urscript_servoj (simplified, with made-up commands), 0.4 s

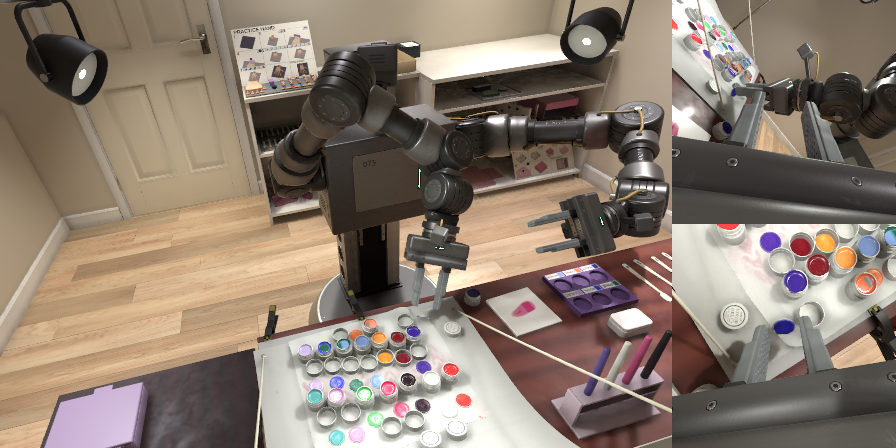R joints 140 -10 -126 106 -67 19 31, 523 -86 45, 43 -37 -82, -37 -91 21, 31. L joints 109 50 -119 102 24 42 147, 542 125 156, -3 -100 0, -71 2 71, 38. Torso joints 402. Base. Camera 1029 -355 623, -81 17 -57, 26 96 -8
right: servoj([2.4483, -0.1790, -2.1962, 1.8572, -1.1708, 0.3353, 0.5457])
right: rq_move(183)
left: servoj([1.9001, 0.8790, -2.0829, 1.7716, 0.4264, 0.7286, 2.5601])
left: rq_move(166)
set_torso([0.402])
set_base([0.000, 0.000, 0.0000])

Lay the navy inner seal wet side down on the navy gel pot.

right: servoj([2.4486, -0.1928, -2.1985, 1.9137, -1.1583, 0.2624, 0.4960])
left: servoj([1.9007, 0.8794, -2.0830, 1.7726, 0.4260, 0.7278, 2.5598])
set_base([0.000, 0.000, 0.0004])
